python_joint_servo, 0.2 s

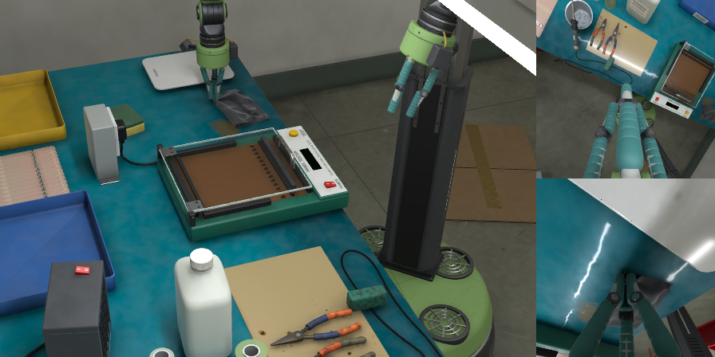R joints 8 80 -99 79 -124 -6 107, 83 -530 767, 6 4 -100, -94 -32 -6, 4. L joints 82 37 -80 110 -108 80 -97, 506 67 1143, 31 -21 -93, 12 -96 25, 30. Torso joints 897. Camera 1810 391 1974, -73 -32 -60, -42 91 2
right.servo_j([0.132, 1.390, -1.730, 1.373, -2.167, -0.098, 1.864])
right.gripper.move(0.004)
left.servo_j([1.425, 0.637, -1.392, 1.926, -1.891, 1.401, -1.699])
left.gripper.move(0.030)
torso.move(0.897)

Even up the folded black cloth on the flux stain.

right.servo_j([0.030, 1.389, -1.603, 1.361, -2.100, -0.103, 1.697])
right.gripper.move(0.000)
